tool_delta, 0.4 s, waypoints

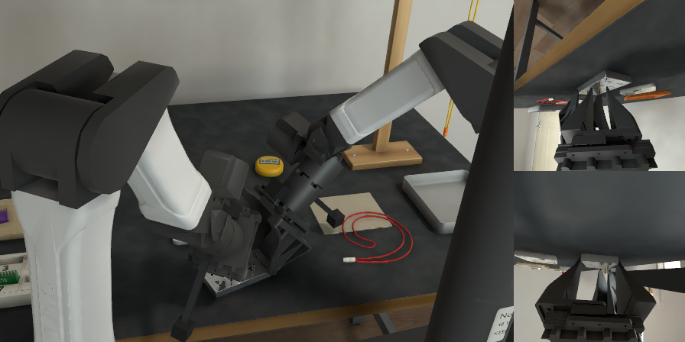R 27 606 706, -64 67 -38, 51 1 -86, 59. L -26 593 649, 22 72 66, -95 -1 33, 24. Camera 621, 1 53 85, 100 -2 0

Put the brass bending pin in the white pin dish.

R500500500500500500490 L500500500500500500476
